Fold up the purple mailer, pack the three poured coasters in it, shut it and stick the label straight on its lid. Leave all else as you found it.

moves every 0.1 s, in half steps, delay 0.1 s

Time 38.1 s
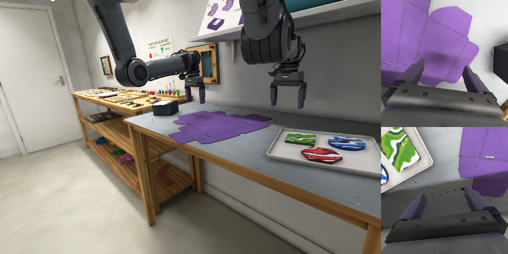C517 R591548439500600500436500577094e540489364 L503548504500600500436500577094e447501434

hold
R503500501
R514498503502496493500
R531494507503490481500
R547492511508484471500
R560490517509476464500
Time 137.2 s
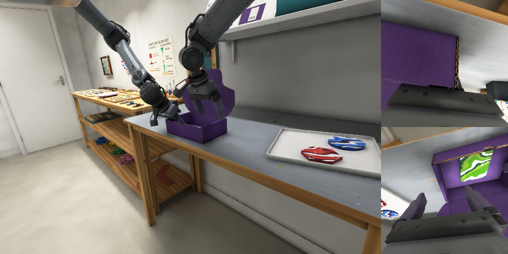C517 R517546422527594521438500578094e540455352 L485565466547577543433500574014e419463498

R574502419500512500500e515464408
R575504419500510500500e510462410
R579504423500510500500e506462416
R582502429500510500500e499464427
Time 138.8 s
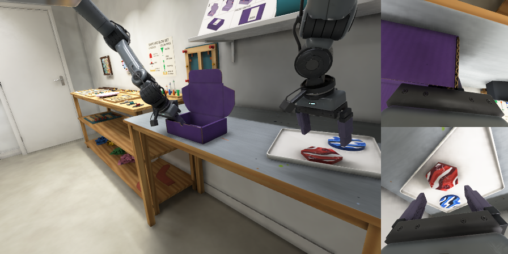C517 R585555371531594514460500592094e542436311 L485565466547577543433500574014e419463498

hold
hold
R498500501
hold
hold
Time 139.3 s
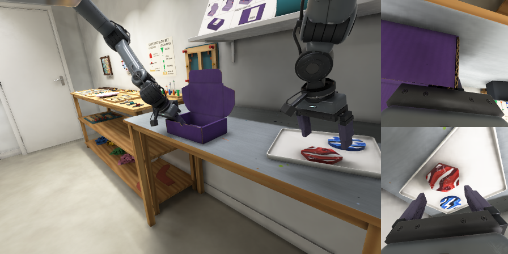C517 R585555371531594513460500592094e542437312 L485565466547577543433500574014e419463498

hold
R498520501500498500500
R498538501500496500500
R498540501
R502530499
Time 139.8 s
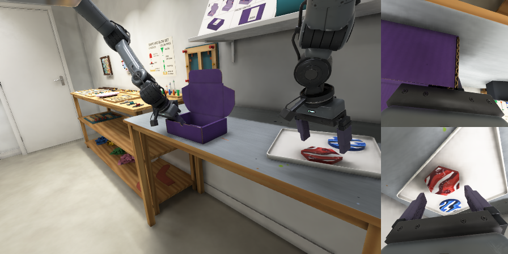C517 R584560371531594514459500591094e542439313 L485565466547577543433500574014e419463498

R500524500
R499520498
R499512498
hold
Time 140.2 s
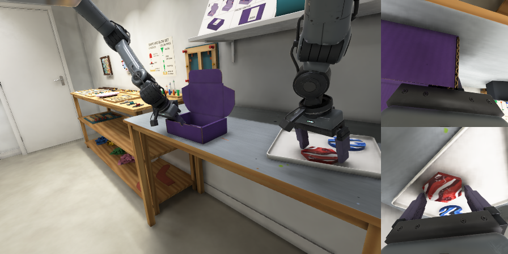C517 R584566371531594514458500591094e541443316 L485565466547577543433500574014e419463498

hold
R499500498500500500460
R499500498500500500460
R500500500500500500460
hold
R500500500500500500460
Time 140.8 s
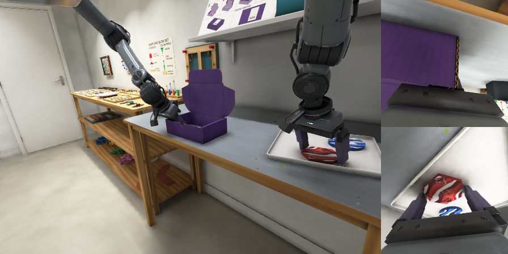C517 R584566371531594514458500591083e541443316 L485565466547577543433500574014e419463498

R501500497500500500490
R501496497500500500490
R499482498500500500490
R496464501
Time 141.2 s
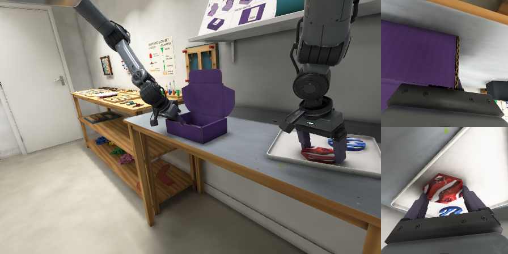C517 R584565371531594514458500591082e541442315 L485565466547577543433500574014e419463498

R484442508500498500500
R465432520500496500500e504458473
R440446534500492500500
R423470545500490500500
